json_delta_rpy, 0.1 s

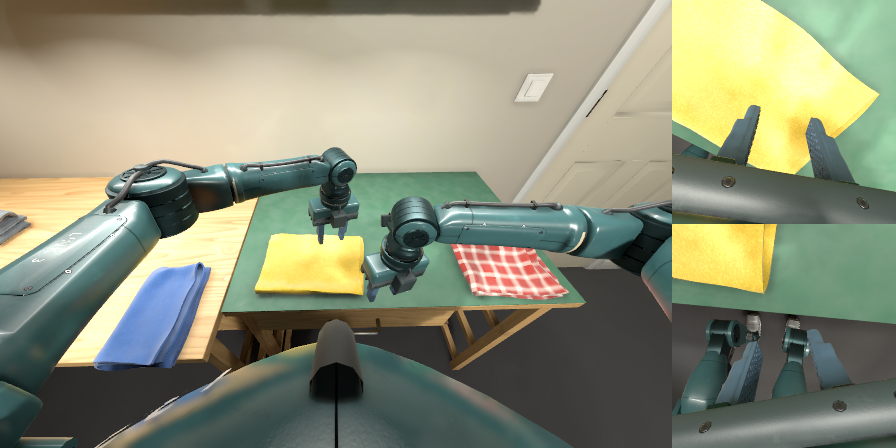R 351 -100 871, 0 7 -100, 33 -94 -7, 46. L 512 14 866, -1 8 -100, 33 -94 -8, 46. Base. Head 0 45. Camera 111 0 1317, 71 0 -71, 0 -100 0

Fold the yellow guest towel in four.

{"right": {"position": {"x": -7.5, "y": 4.9, "z": -4.1}, "rotation": {"roll": 0.4, "pitch": 0.4, "yaw": -3.7}}, "left": {"position": {"x": -6.8, "y": -14.7, "z": -3.7}, "rotation": {"roll": 0.7, "pitch": 0.3, "yaw": -3.4}}}
